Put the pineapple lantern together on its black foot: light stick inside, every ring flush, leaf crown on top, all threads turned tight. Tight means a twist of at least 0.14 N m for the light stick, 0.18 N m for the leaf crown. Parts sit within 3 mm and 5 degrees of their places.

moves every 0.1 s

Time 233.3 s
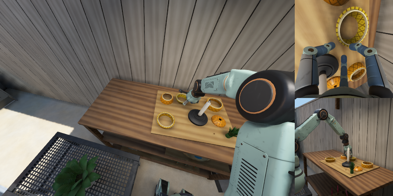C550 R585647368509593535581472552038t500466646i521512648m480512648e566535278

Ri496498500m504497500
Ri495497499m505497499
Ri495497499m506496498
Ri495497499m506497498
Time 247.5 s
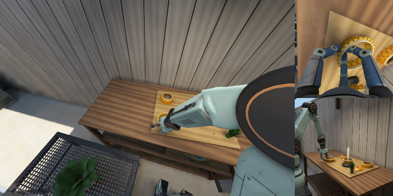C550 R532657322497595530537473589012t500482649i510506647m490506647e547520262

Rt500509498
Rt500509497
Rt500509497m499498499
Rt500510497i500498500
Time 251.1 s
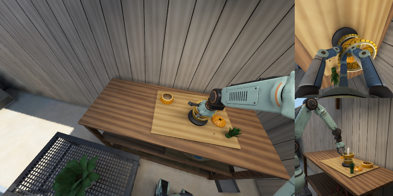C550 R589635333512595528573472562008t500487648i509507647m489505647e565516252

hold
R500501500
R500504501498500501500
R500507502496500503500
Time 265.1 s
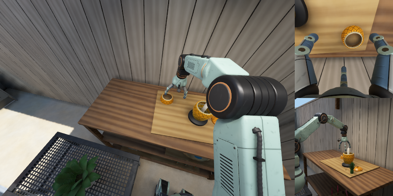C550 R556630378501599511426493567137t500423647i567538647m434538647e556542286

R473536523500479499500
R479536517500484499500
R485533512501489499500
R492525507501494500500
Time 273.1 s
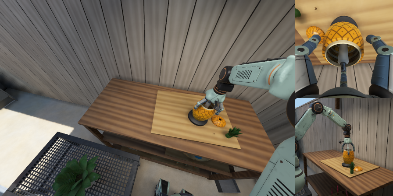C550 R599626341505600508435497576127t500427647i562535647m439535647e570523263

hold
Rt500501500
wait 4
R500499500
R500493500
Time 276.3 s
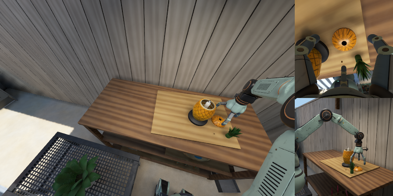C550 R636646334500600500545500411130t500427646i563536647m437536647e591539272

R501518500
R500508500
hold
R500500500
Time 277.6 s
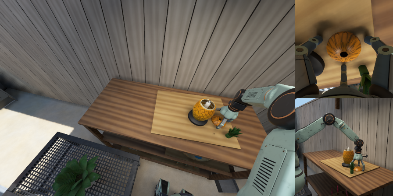C550 R635661333500600499544499410113t500434646i556532647m444532646e594546277

R500506500t500505501i493496501m507496501
R500504500t500510501i486492501m515491501
Rt500515500i479488500m521488500
Rt500514500m521488500
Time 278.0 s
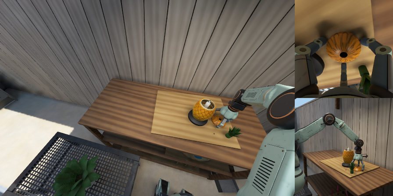C550 R636661333500600499544499410090t500445647i545526647m454526647e594546277

Rt500508500i490495500m511494500
Rt500507499i491495499m511494499
Rt500508499i489494499m512493499
R500505500500501500500t500508499i488493499m513493499
hold
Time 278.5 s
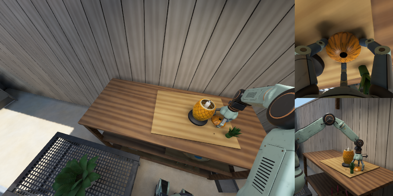C550 R636661333501600499543498410088t500447647i545525647m455526646e594546277

Ri488494499
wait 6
R500503500
R500499500
R500492501
R500481501
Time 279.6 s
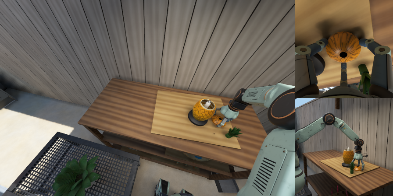C550 R635659333500600499543499410088t500447647i544525647m455526647e594546276

R498468500501499500500
R497458500
R495451501500499500500
R494447502
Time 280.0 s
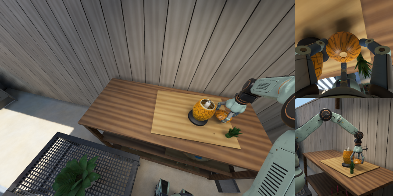C550 R634640334501600500544499410088t500447647i544525647m455526647e590537271

R494444501499499500500
R493445501499498500500
R490446502500498500500i487495499
R485448504500497500500
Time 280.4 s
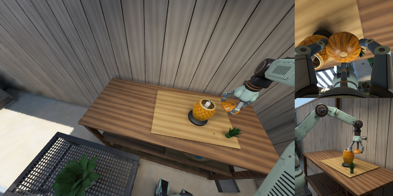C550 R630615335501600500546499411088t500447647i544525647m455526647e584529265

R475458506500495500500
R465468507499493500500
R456482509499491500500
R451493511500490500500
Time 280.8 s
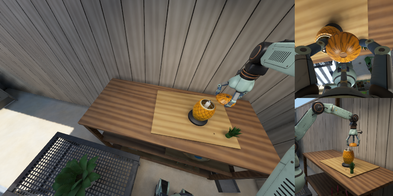C550 R614604338502600499556498417088t500447647i544526647m455526647e576524262

R454502510500491500500
R463507508500493500500
R476508505500495500500
R488507502
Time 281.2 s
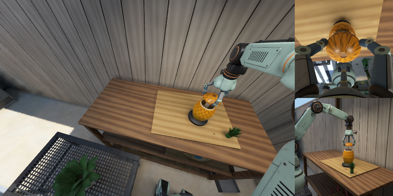C550 R600606341503600499564498423088t500447647i544526647m455526647e570522262

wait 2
R500500500
hold
Ri489494499
hold
R500500500
hold
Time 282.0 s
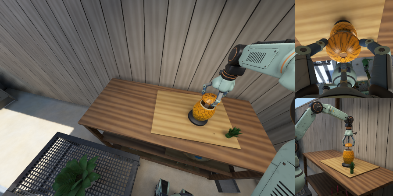C550 R599607341502600499564498423088t500447647i544525647m455526647e570522262

R500501500
R500504500
R500509500
R501517499
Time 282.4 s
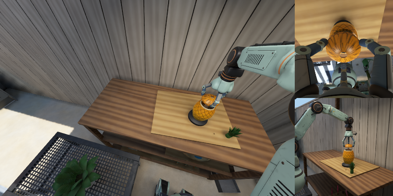C550 R599610341502600499564498423088t500447647i544525647m455526647e570522263

R501522499500500501500
R501521499
R501518499
R501511500
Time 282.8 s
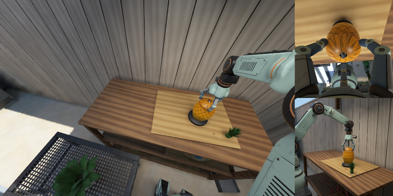C550 R600619341501600499564499423088t500447647i544525647m455526647e571524265

R500505500
hold
R500501500
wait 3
Rt500504500i494497500m507497500
Rt500501500i500500501m500500501
Rt500498500i502501500m498501500
Rt500496500i503502500m496502500
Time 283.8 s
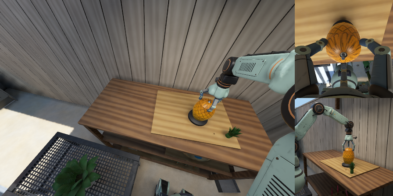C550 R600619341501600499564499423090t500446647i545526647m454527647e571525265

Rt500489500i510506499m491505499
hold
Rt500495500
Ri502501500m498501500
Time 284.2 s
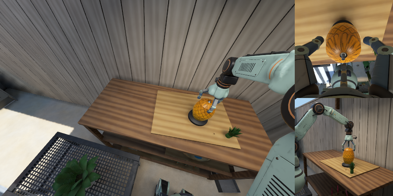C550 R600619341501600499564499423110t500436647i554531647m446531646e571525265

hold
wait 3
R500497500
R500491500499499500500
R503483497499495500500
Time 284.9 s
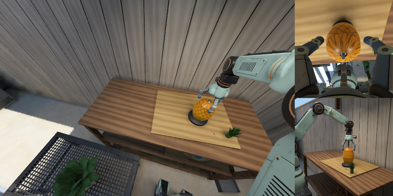C550 R600618341501600499564498424110t500437647i554531647m445532647e571524265

R508475493500487501500
R516474486500475501500
R523480479500463500500
R528486475500455500500
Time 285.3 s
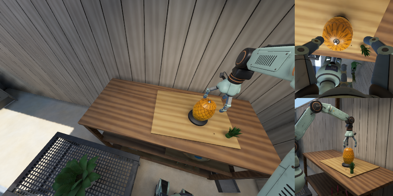C550 R606608335501600499587499451110t500437647i554531647m445532647e572521259

R531490473500450500500
R532496473500449500500
R531502473499449500500
R531510472499449499500
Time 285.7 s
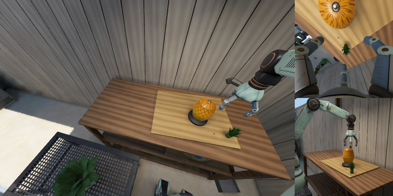C550 R620606323500600500597500524110t500437647i554531647m445532647e575518252

R531520473500450499500
R529529474500452500500
R528536476499454500500
R524539480500461499500
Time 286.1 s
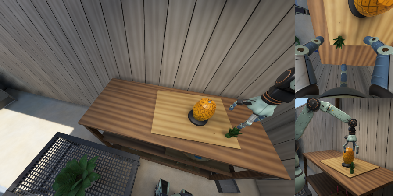C550 R632617312499600500557500582110t500437647i554531647m445531647e580519251

R518539484500469499500
R511532489500480499500
R506522495500490499500
R502512498500496500500
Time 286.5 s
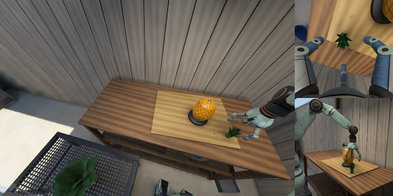C550 R638631307500600500527500596110t500437647i554531647m445531647e586522254

hold
R500501500
hold
hold
hold
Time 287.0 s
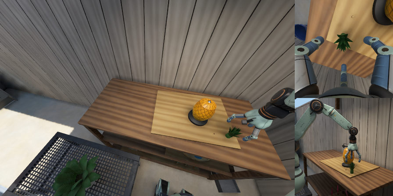C550 R638632306500600500526500596110t500437647i554531647m445531647e586523254

R500504499500499499500t500506500i491495500m510495500
R500510499499499499500
R499519499499499499500i496498500m504498500
R499527500t500504500i496498500m503498500
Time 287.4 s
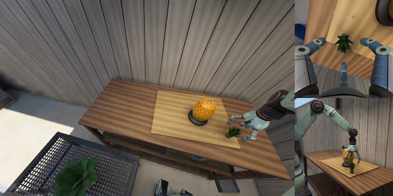C550 R638637306501600499525500597095t500442647i547527647m453527647e587524256

R499534499t500499500i497498500m504498500
R500537499t500507500i487492499m514492499
R500535500t500503500i499499500m501499500
R500529500t500502500i499500500m500499500
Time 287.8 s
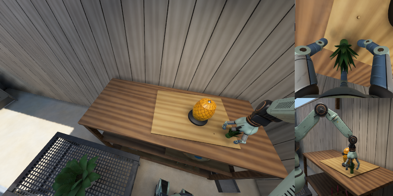C550 R638651306501600499525501597082t500446647i541523646m460523646e592530261

R500519500t500501500i505503500m494503500
R500511499
hold
R500501500
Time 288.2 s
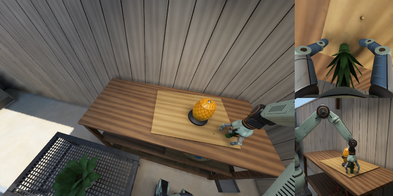C550 R638658306501600499525500597087t500448647i544525647m456525646e594533263

hold
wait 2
Rt500512500i490494500m511494500
hold
R500500501t500512500i490494500m511494500
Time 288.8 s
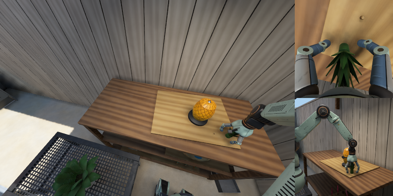C550 R638658306501600499525500597072t500456647i538522647m462522646e594533263

Rt500512500i490494500m510494500
R500500501t500512500i490494500m510494500
Rt500513500i490494500m510494500
R500500501t500513500i490494500m510494500
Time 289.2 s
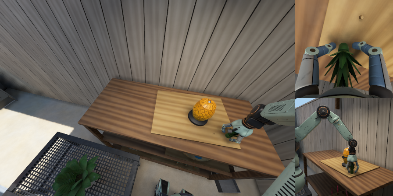C550 R638658306501600499525500597045t500471647i527516647m473515646e594533263

Rt500513500i490494500m510494500
Rt500511500i489494500m510494500
Rt500502499i498499499m502499499
Rt500508495i492495495m508495495
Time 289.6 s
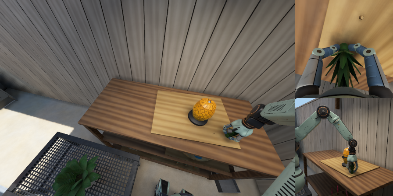C550 R638658306501600499525500597026t500479648i518511647m481511647e594533264

Rt500516490i483490488m518490488
Rt500521488i477487485m523486485
R500499501500499500500m522487486
R500495501i479488487
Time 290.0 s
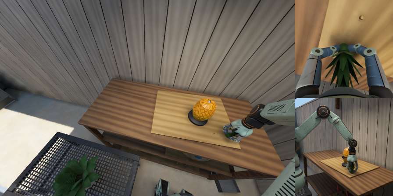C550 R638658306501600499525500597023t500481646i517510645m483510645e594533264

R500490501
R499479502500497500500
R496468504500492500500
R493459507500485500500
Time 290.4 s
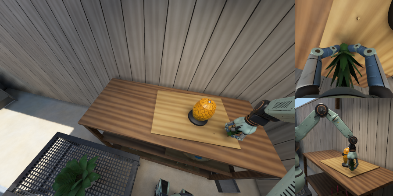C550 R637650307501600499519501598023t500481645i517510645m483510645e591529260

R490452509500479500500
R488448510499476500500
R487446511499474500500
R488446512500473501500
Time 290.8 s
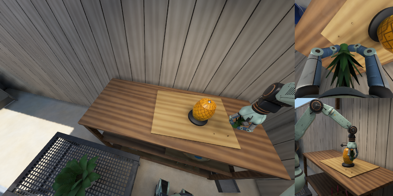C550 R632627312502600499484501599023t500481645i517510645m483510645e582521254

R487447512500472501500
R486448513499470500500
R484451514499467500500
R481458517499461501500t500519491m521485486
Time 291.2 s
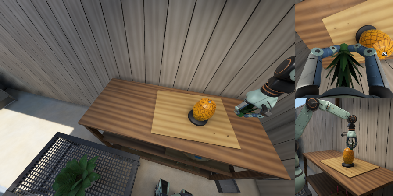C550 R626605317501600499442502581023t500481645i517510645m483510645e576517250

R479466519500455501500
R477480521500452500500
R476490522500449500500
R475496522499448500500
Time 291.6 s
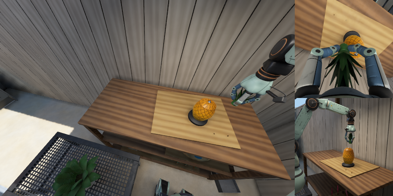C550 R616594326501600499403501523023t500481646i517510645m483510645e573517252

R475499522499448501500
R475501522500447501500
R476502521500449501500
R478504520500453500500
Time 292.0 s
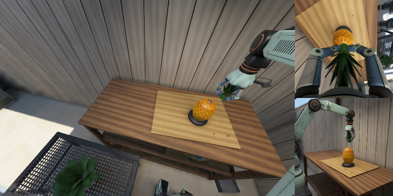C550 R605594336501600499415500447023t500481646i517510645m483510645e571519257

R481507517501459500500
R487508511501472501500
R493506506500486501500
R498504502500494500500
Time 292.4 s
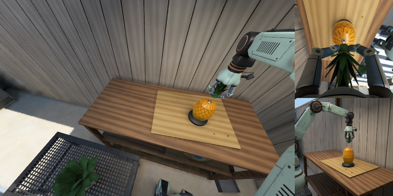C550 R599597341500600499445499416023t500481646i517510645m483510645e570521261

hold
R500500500
hold
hold
R500503500
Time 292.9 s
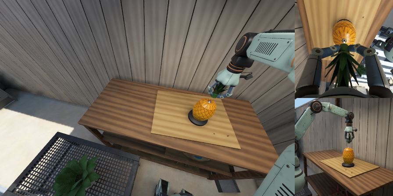C550 R599598341501600499447500415023t500481646i517510645m483510645e570521261

R500506500
R500510499
R501514499t500519490i480487487
R501515499
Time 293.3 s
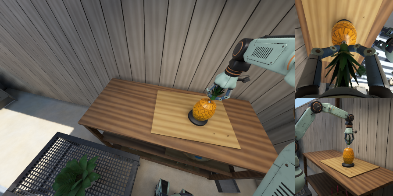C550 R600603341500600499447500415023t500481646i517510645m483510645e570522261

R500514499
R500511500
R500508500
R500505500
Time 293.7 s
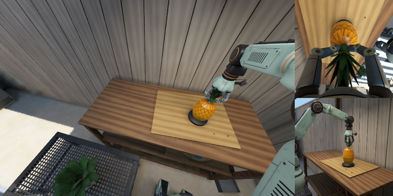C550 R600608341500600499447500415023t500481646i517510645m483510645e570522262

R500503500
hold
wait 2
R500501500
R500502500500501500500
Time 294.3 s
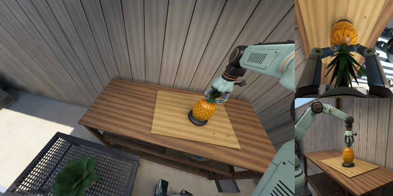C550 R600608341500600499447500415023t500481646i517510645m483510645e570522262

R500503500500503500500
R500503500500509500500
R500501500500528500500
R500500499500548500500
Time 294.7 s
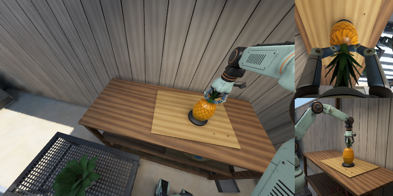C550 R599609341500600499430500428023t500481646i517510645m483510645e571523262

R500500499500557500500
R500500499500559500500
R500500499500558500500
R500500499500559500500
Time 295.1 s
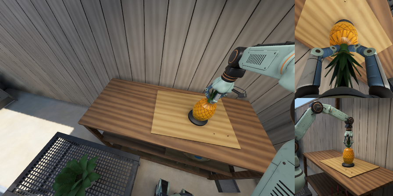C550 R599609341500600499400501507023t500481646i517510645m482510645e570522262

R499500500500559500500i481487488m521485485
R499499499500559500500
R499499499500559500500
R499499500500559500500
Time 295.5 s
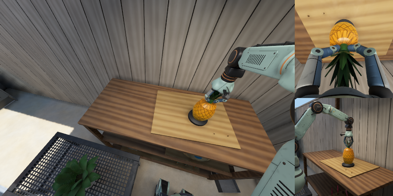C550 R599609341501600499442501582023t500481646i517509645m483510645e570522262

R499499500500559500500
R499499500501559500500
R499499500501559500500
R499499500500560500500
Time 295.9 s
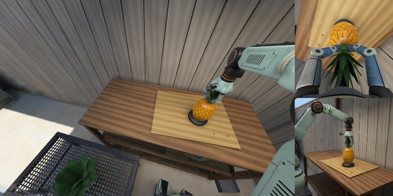C550 R599610341501600499527500596023t500481646i517509645m483510645e570522262

R499499501500559501500
R499499501500559500500
R499499501500559500500
R499499501501560500500
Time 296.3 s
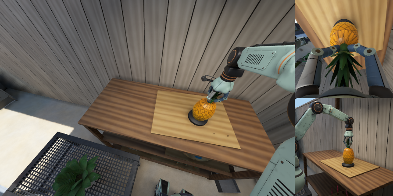C550 R599610341500600498592500540023t500481646i517509645m483510645e570523263

R500499501501559500500
R500499501500559500500
R500499501500560500500
R500499501500559500500
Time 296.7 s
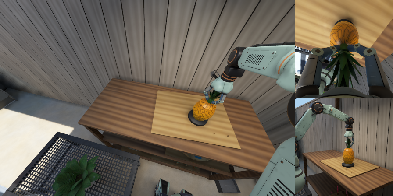C550 R599610341500600499589499454023t500481646i517509645m483510645e571523263

R500499501501559500500m521484485
R501499501501560500500
R501499500500559500500
R501499500500555500500
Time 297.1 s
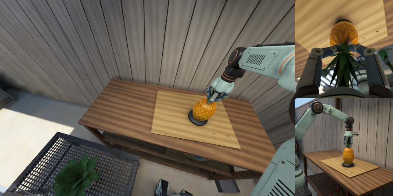C550 R599610341500600499520499402023t500481646i517509645m483510645e571523263

R501499501500535500500
R500499501500513500500
hold
hold
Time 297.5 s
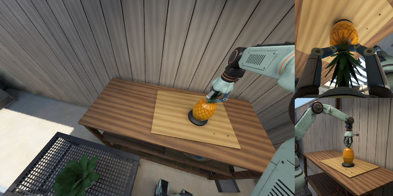C550 R599610341500600499489499401023t500481646i517509645m483510645e571523263

Rt500515493i485490492m516487490
R501499500500497500500t500505498i495497498m506495497
R501499500500491500500t500499500i501500500m499500500
R500500501500483500500t500497500i503501500m498502500
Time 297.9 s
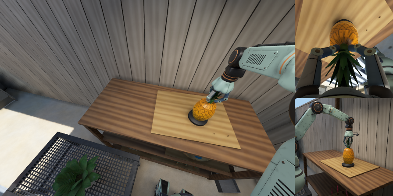C550 R600609341500600499498499400026t500479646i518511645m480510645e571523263

R500500501500466500500t500496500i504501500m497502500
R500500500500450500500
R499500500500444500500
R499500500500443500500t500498500
